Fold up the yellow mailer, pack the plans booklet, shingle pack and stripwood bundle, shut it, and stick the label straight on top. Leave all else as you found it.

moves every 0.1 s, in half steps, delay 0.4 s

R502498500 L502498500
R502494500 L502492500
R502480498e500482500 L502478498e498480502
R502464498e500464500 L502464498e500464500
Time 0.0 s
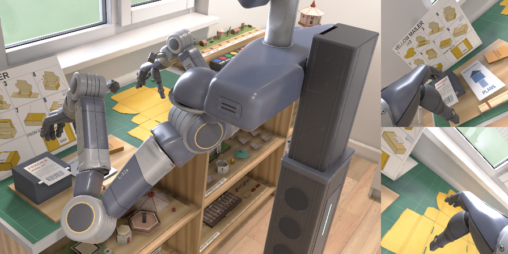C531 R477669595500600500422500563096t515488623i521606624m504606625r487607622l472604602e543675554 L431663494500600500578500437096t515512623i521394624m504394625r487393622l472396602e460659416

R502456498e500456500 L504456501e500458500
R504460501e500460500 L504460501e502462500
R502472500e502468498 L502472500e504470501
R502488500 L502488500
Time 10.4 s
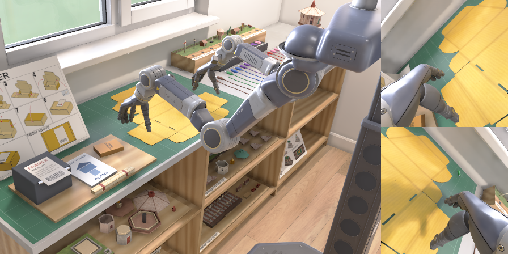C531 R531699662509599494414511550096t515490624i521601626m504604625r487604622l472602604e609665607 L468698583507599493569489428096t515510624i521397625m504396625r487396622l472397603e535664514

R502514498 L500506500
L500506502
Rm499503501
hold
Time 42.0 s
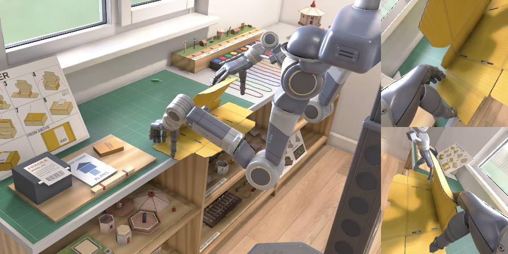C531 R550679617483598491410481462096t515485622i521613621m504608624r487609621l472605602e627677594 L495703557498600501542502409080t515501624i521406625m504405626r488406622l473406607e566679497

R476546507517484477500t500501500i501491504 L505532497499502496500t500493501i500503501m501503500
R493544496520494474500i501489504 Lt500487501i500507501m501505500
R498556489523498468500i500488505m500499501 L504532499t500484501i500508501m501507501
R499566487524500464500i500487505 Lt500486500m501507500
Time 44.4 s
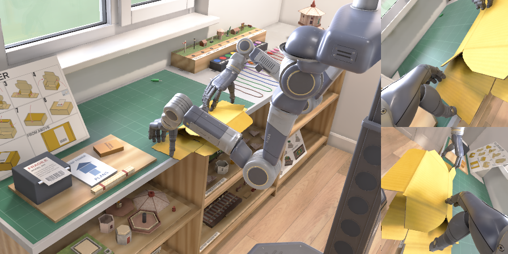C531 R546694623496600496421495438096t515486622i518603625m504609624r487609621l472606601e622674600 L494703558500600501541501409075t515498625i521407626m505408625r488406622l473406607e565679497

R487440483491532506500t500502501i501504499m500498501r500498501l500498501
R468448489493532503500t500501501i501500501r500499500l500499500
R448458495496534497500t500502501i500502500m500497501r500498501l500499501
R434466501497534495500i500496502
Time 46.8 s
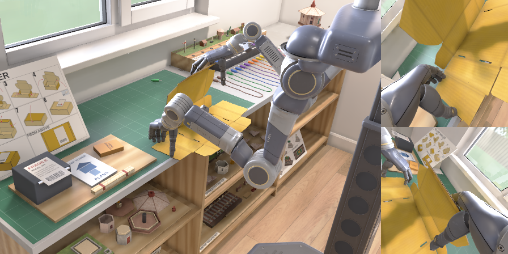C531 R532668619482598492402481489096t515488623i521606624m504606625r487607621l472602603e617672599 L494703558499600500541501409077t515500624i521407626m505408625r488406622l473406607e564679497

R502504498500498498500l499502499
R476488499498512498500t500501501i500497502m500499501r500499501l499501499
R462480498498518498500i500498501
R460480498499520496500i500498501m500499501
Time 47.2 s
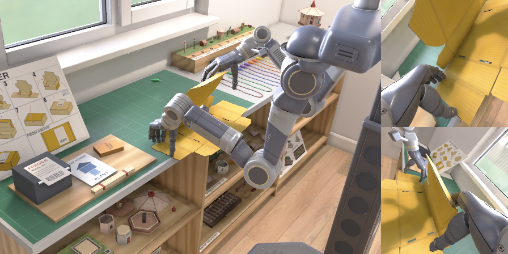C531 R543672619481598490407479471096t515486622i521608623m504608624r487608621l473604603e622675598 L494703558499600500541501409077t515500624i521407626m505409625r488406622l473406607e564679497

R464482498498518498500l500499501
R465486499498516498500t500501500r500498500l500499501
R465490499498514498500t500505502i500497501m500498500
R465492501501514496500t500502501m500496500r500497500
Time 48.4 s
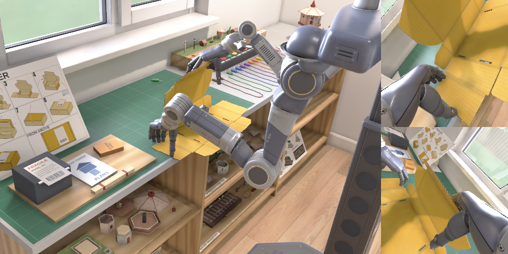C531 R525666619485599493401485499096t515491624i521603625m504603626r487604622l473599605e611669601 L494703558499600501541501409077t516500624i521407626m505409625r488406622l473406607e564679497

R500500498
hold
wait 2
R533510497499486504500t500497499i500503499m500503500r500503500l500503499
R568520496501470506500t500496499i500504499m500504500r500504500l500503498
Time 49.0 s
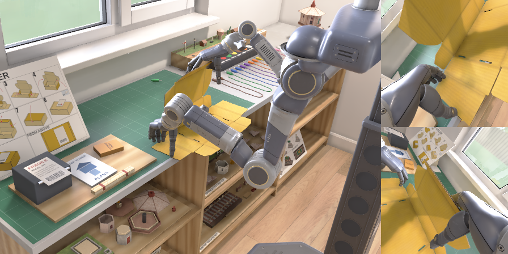C531 R525666619485599493401485499096t515491624i521603625m504603626r487604622l472602604e611669601 L494703558499600500541501409077t516500624i521407626m505409625r488406622l473406607e564679497

R578528500503464507500i500504499m500504499r500504499l500503498
R569534502503464505500t500497499i500503499m500503499l499503498
R554542505504466503500i500503498
R539546510504466499500
R519552516506466493500
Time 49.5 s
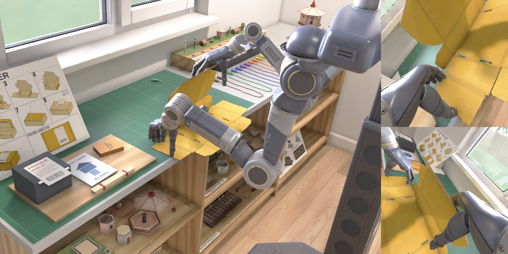C531 R537669619482598491404481481096t515487623i521606624m504606626r487607621l472604602e619673599 L494703558499600500541501409077t516500624i521407626m505408625r488406622l473406607e564679497

R499556522510466490500
R483556525513468486500i501503498
R471554522513470484500i501503498
R465546519516474481500i501504497
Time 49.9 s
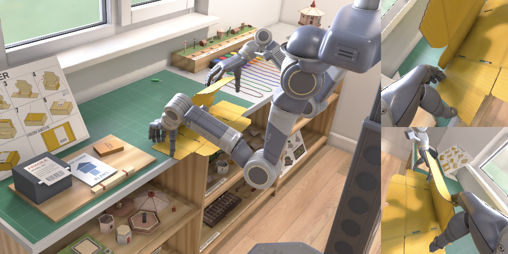C531 R547679621485598490412482456096t515486622i521606624m504608625r487608621l472606601e623675599 L494703558499600500541501409077t515500624i521407626m505408625r488406622l473406607e564679497

R467534513519480477500i501506496
R482520500519488477500i501507496
R498512489518496481500i501508495
R505514487515500487500i501508495
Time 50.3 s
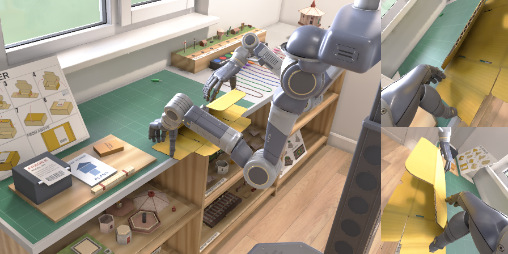C531 R543690626496600496422494437096t515486622i521606624m504608625r487608621l471606601e616670607 L494703558499600500541501409077t515500624i521407626m505408625r488406622l473406607e564679497

R506520489508500491500i502508495
R506528489506500493500i503507495
R507532487506500491500i504506496
R507528487i505504497
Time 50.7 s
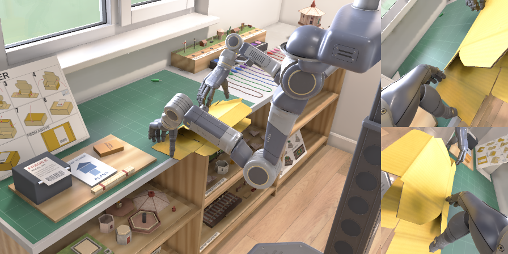C531 R540694627510599510428514432096t515486622i520610622m504608625r487608621l471606601e613667609 L494703558499600501541501409077t516500624i521407626m505408625r488406622l473406607e564679497

Ri506503497m501500500
R504526491i509503498m502500500
Ri510501499
Ri510497502
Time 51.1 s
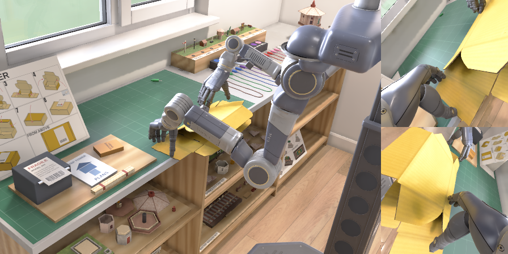C531 R541695627512599513427517434096t515486622i516616619m503608624r487608621l471606601e614668608 L494703558499600500541501409077t515500624i521407626m505408625r488406622l473406607e564679497

Ri508494504m502499501
Ri508491505
Ri508488507
Ri508485507m502499500
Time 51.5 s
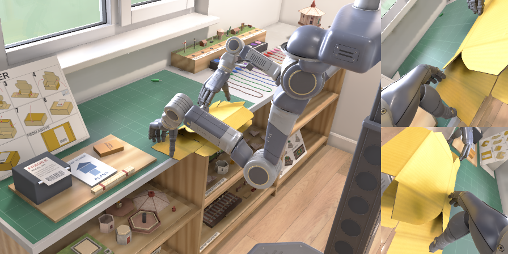C531 R541696627512599512427517434096t515486622i519621616m503609624r487608621l471606601e614668607 L494703558499600501541501409077t514500624i522407626m505408625r488406622l473406607e564679497

Ri508483508
Ri508481508
Ri508479508
Ri505479507m499501500
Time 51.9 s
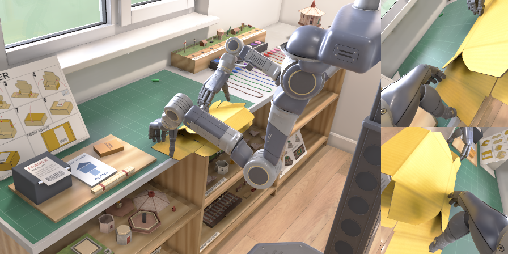C531 R541696626512599512427517434096t515486622i520620617m504608625r487608621l471606601e614668607 L494703558499600501541501409077t514500624i522407626m505408625r488406622l473406607e564679497

Ri505478508
Ri504477508
Ri504476508m499500500
Ri503475507
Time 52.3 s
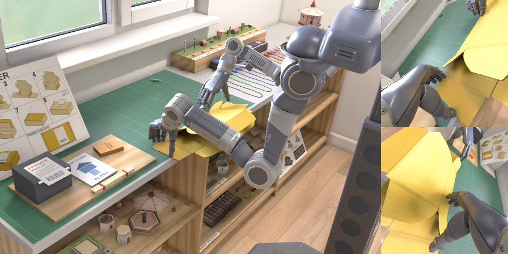C531 R541696626512599512427517434096t515486622i522616620m506607624r487608621l471606601e614668607 L494703558499600501541501409078t513500624i522407626m505407625r488406622l473406607e564679497

Ri503474507
Ri503473507
Ri502480504
Ri501493501 Lm499500501
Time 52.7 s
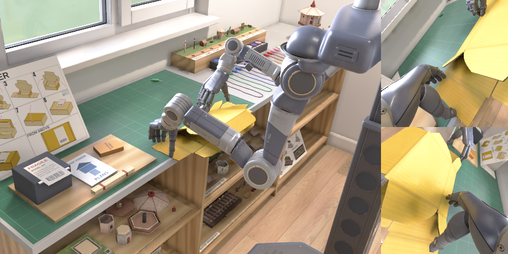C531 R540696625512599512427517434096t515486622i522614621m504608624r487608621l471606601e614668607 L494703558499600501541501409078t513500624i522407626m505407625r488406622l473406607e564679497

Ri502498500 Lt504494501i499503500m499501500
Ri501502500 Lt504493501m500502500
Ri501505499 Lt504492501
Ri501507499 Lt504493501
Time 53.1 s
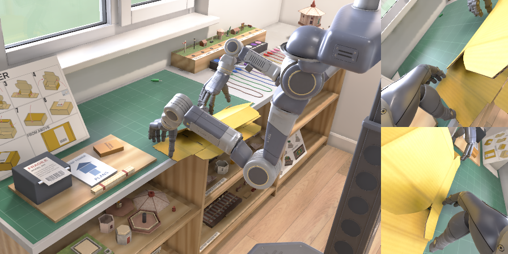C531 R541698626514598513428519434096t515486622i524592627m504608624r487608621l471606601e614668607 L494703558499600501540501409082t511502624i522405626m504406625r488406622l473406607e564679497

Ri501510498 Lt504495501
Ri500511497 Li498502500m500499500
R503502496500500500500i500511497 Lt504496501
R506500499498504502500i500510496
R508498502498506502500i501509497 Lt504496501
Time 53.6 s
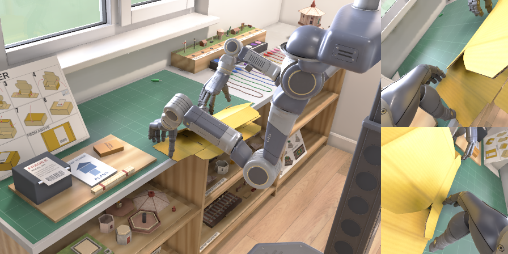C531 R542698626515598514428520433096t515486622i523595627m504608624r487608621l471606601e614668607 L494703558499600500541501409081t511502624i523405625m504407625r488406622l473406607e564679497

R507496504497506504500
R507496504497506504500i502504498 Li499501501
R507496504495506503500 Lt504497501
R508490500497504504500i502500500
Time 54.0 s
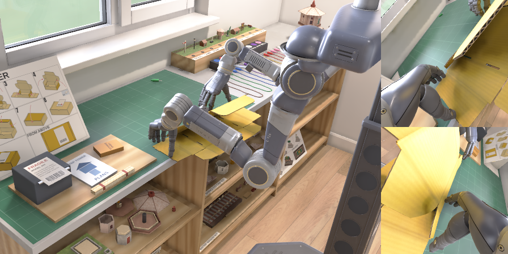C531 R543698627514598512426519435096t515486622i521608623m504608624r487608621l471606601e615669607 L494703558499600500540501409082t511503624i522405625m504406625r488406622l473406607e564679497

R509482496i502501499
R508478491i502501499
R508478489i502501499
R509478488
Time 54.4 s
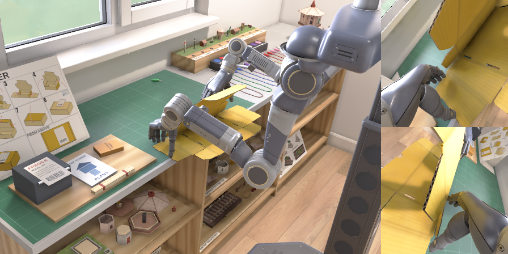C531 R544697628512599510423516438096t515486622i521609623m504608624r487608621l471606601e617670606 L494703558499600501540501409081t511502624i522405625m504406625r488406622l473406607e564679497

R511478486i502502498 Lt504496501
R513482484i502504497
R515488485i502506496
R515494485i502508495
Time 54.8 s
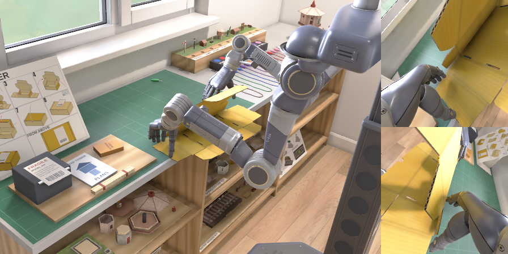C531 R546692626512599510423515438096t515486622i521607624m504608624r487608621l471606601e617670606 L494703558499600501540501409082t511503624i523405626m504406625r488406622l473406607e564679497

R513498484i502509495
R509502488i502507495
R503502495 Li498502500
Ri501500500
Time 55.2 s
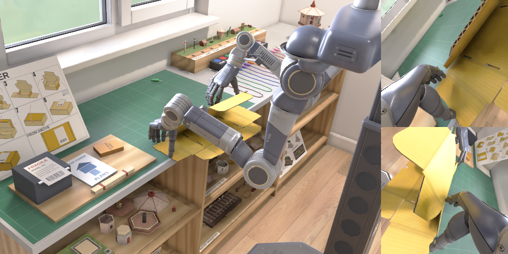C531 R549689623512599510423515438096t515486622i521608623m504608624r487608621l471606601e619671604 L494703558499600501540501409081t511502624i523405626m504406625r488406622l473406607e564679497

R500500498i500497502
Ri500495503
Ri500494504 Li499501500
Ri500494504 Lt504497501
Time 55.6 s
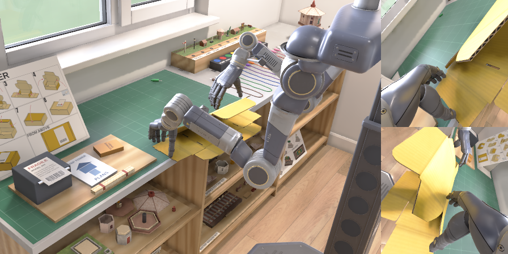C531 R551689621512599510423515438096t515486622i522616618m504608624r487608621l471606601e620672603 L494703558499600501540501409082t511503624i522405625m504406625r488406622l473406607e564679497

Ri500493503
Ri500493503
Ri500494502
R498502500500500498500i500495502
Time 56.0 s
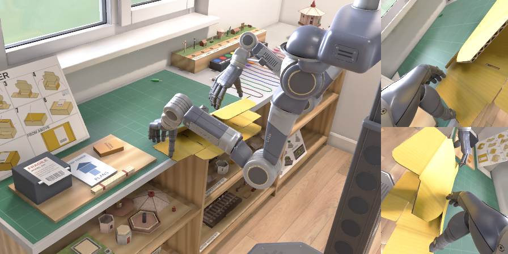C531 R551688621512599509423515438096t515486622i522613621m504608624r487608621l471606601e620672603 L494703558499600500540501409082t511503624i523405625m504406625r488406622l473406607e564679497

R501504496
R506508491503500496500
R509512488505500495500
R506514489503500495500
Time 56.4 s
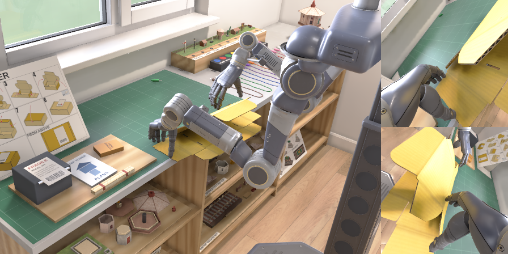C531 R551689621512599509423515438096t515486622i521607623m504608624r487608621l471606601e620672603 L494703558499600500541501409082t511503624i523405625m504406625r488406622l473406607e564679497

R503514495503500496500
R503518496i501499500
R502524498
R500528498503500495500
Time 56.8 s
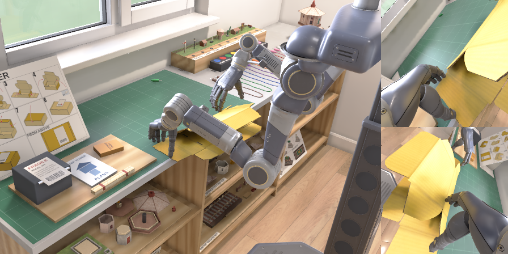C531 R553690619514598511423518439096t515486622i521606624m504608624r487608621l471606601e621673602 L494703558499600500541501409082t511503624i523405625m504406625r488406622l473406607e564679497

R501530496
R501536494
R503536496i502498501
R501536496
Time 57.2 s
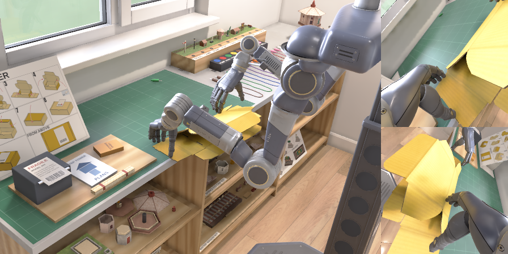C531 R553692619513599511423517439096t515486622i520608623m504608624r487608621l471606601e622674601 L494703558499600500541501409081t511502624i522405625m504406625r488406622l473406607e564679497

hold
R499532496 L503526496500498498500
hold
hold
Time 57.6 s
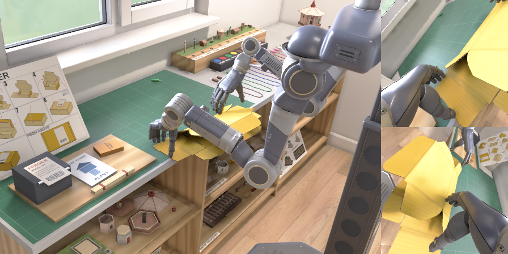C531 R553693619510599510422514439096t515486622i521608623m504608624r487608621l471606601e623674600 L494703558499600500541500409081t511502624i522404625m504406625r488406622l473406607e564679497

hold
hold
hold
Ri501499501
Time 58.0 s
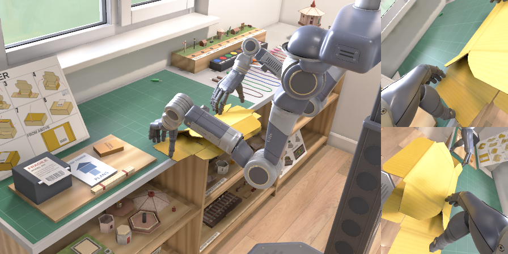C531 R553693619510599509422514439096t515486622i521607623m504608624r487608621l471606601e623674600 L494703558499600500541500409081t510501624i522404625m504406625r488406622l473406607e564679497

hold
Ri501500500
hold
hold
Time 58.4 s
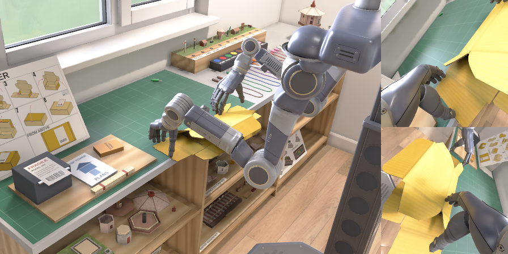C531 R553693619511599509422514439096t515486622i522607624m504608624r487608621l471606601e623674600 L494703558499600500541500409081t510501624i522404625m504406625r488406622l473406607e564679497

hold
Ri499500500
hold
hold
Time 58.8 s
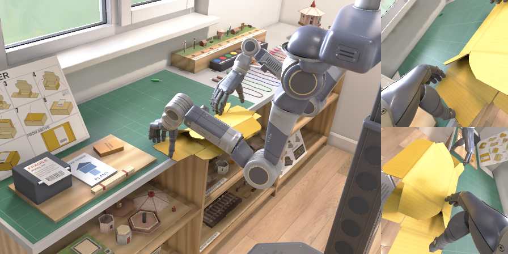C531 R553693619511599509422514439096t515486622i522607624m504608624r487608621l471606601e623674600 L494703558499600500541500409081t510501624i522404625m504406625r488406622l473406607e564679497

hold
hold
hold
hold
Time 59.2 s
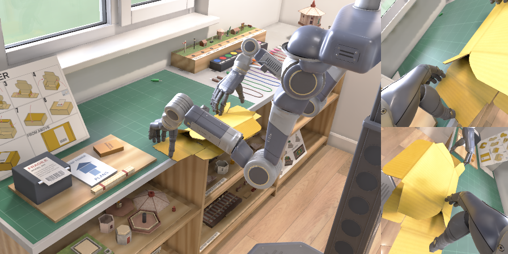C531 R553694619511599509423515438096t515486622i522607624m504608624r487608621l471606601e623674600 L494703558499600500541500409081t510501624i522404625m504406625r488406622l473406607e564679497

Ri499501499
hold
hold
hold
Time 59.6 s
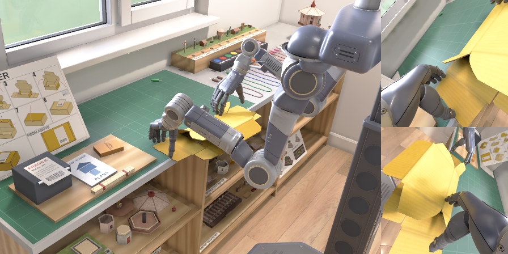C531 R553694619511599510423515438096t515486622i522607624m504608624r487608621l471606601e623674600 L494703558499600500541500409081t510501624i522404625m504406625r488406622l473406607e564679497

hold
hold
Ri498501500
hold
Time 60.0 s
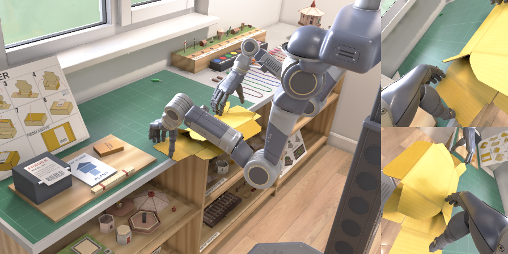C531 R553694619512599510423515438096t515486622i522607623m504608624r487608621l471606601e623674600 L494703558499600500541500409081t510501624i522404625m504406625r488406622l473406607e564679497

hold
hold
hold
hold
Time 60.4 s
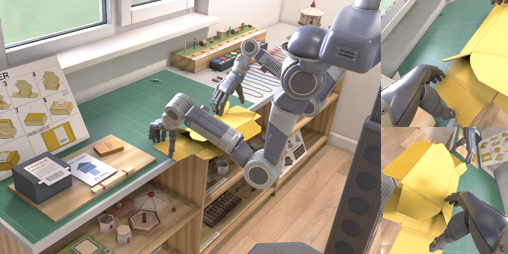C531 R554694619512599510423515438096t515486622i521607623m504608624r487608621l471606601e623674600 L494703558499600500541500409081t510501624i522404625m504406625r488406622l473406607e564679497

Ri498502499
hold
hold
hold
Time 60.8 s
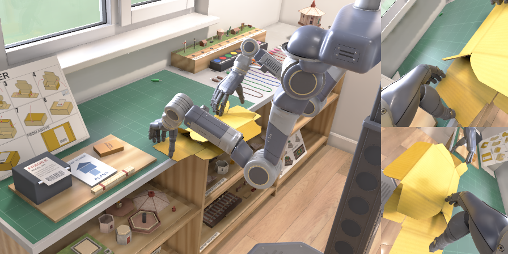C531 R554694619512599510423516438096t515486622i522607623m504608624r487608621l471606601e623674600 L494703558499600500541500409081t510501624i522404625m504406625r488406622l473406607e564679497

hold
hold
Ri497502499
hold
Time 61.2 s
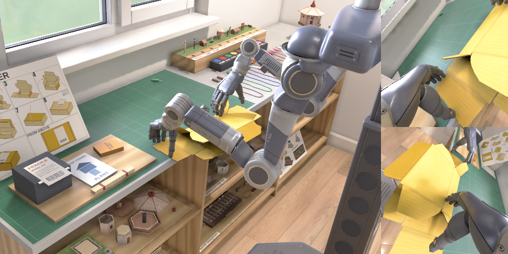C531 R554694619512599510423516438096t515486622i522607623m504608624r487608621l471606601e623674600 L494703558499600500541500409081t510501624i522404625m504406625r488406622l473406607e564679497

hold
hold
hold
hold
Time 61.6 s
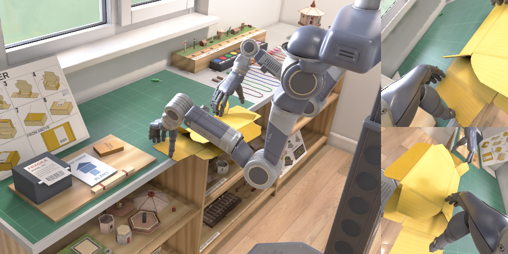C531 R554694619513599510423516438096t515486622i522607623m504608624r487608621l471606601e623674600 L494703558499600500541500409081t510501624i522404625m504406625r488406622l473406607e564679497

hold
hold
Ri497502499
L503526496
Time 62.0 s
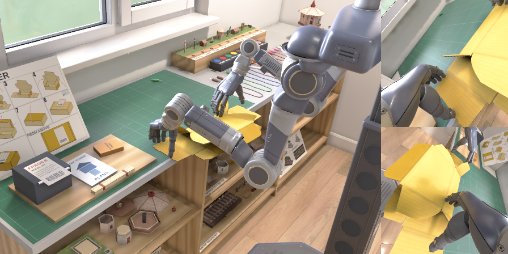C531 R554695618513599510423516438096t515486622i522607623m504608624r487608621l471606601e623674600 L494703558499600500541500409081t510501624i522404625m504406625r488406622l473406607e564679497

R500510498i500498501
R500512498i501496502
R500514498
R503516496i502495503
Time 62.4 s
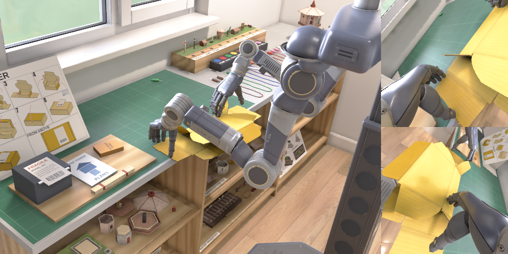C531 R553696619514598511423518439096t515486622i517612621m504608624r487608621l471606601e623674600 L494703558499600500541501409081t511502624i523405625m504406625r488406622l473406607e564679497

R503518496i502494503
Ri503493503
R502508498i503493503m501501500
R500494500i504492503
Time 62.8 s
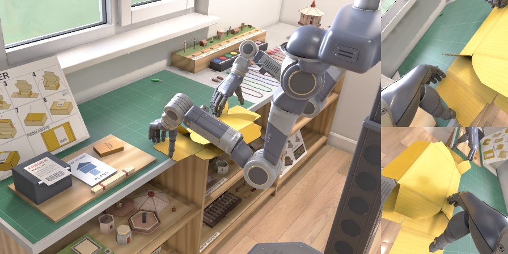C531 R553696619513598511423518439096t515486622i517612621m503608624r487608621l471606601e623675599 L494703558499600500541501409081t511502624i523405625m504406625r488406622l473406607e564679497

R497482504
R492474509501498496500i505492503
R485474515498498500500i505495502
R477478522497500504500i504497501
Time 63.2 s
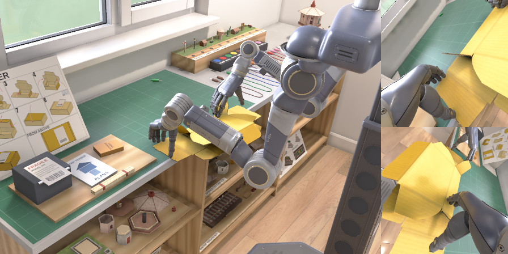C531 R553695619514598511423518439096t515486622i517610622m504608624r487608621l471606601e623674600 L494703558499600500541501409082t511502624i523405625m504406625r488406622l473406607e564679497

R472484527497500505500i502499500
R472488529497500505500i500501500
R472492527i499504499
R475496523500500502500i498504499
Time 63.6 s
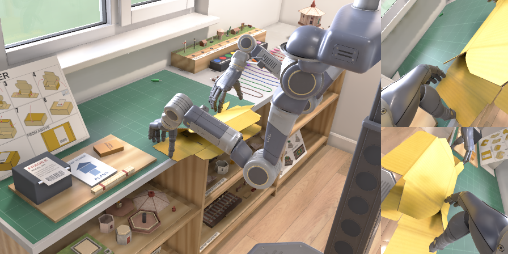C531 R550690622514599510423517439096t515486622i523603625m504609624r487608621l471606601e619672604 L494703558499600500541501409082t511503624i523405625m504406625r488406622l473406607e564679497

R480500516i498503499
R485502511
R488502508
R490502508
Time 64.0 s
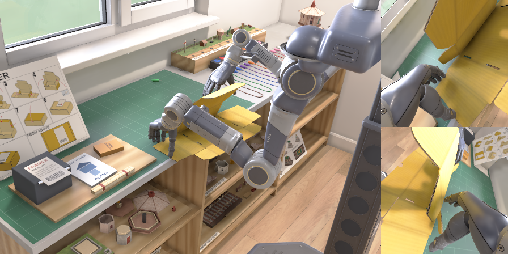C531 R544688628511599508422514438096t515486622i523605624m504609624r487608621l471606601e614668608 L494703558499600500541501409082t511503624i523405625m504406625r488406622l473406607e564679497

R488504510
R485508511
R488508510
hold
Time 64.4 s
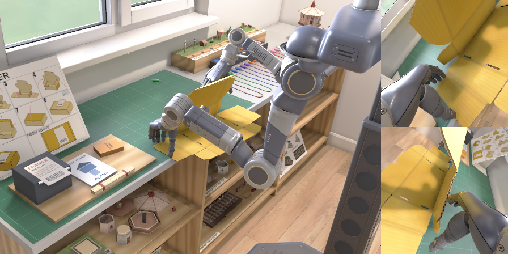C531 R541689631511599508422514438096t515486622i521608624m504609624r487608621l471606601e612666610 L494703558499600500541501409082t511503624i523405625m504406625r488406622l473406607e564679497

hold
R502496500500502500500
R509478516497514504500
R520462531497528505500t500502501i500498501m500498501r500498501l500498502
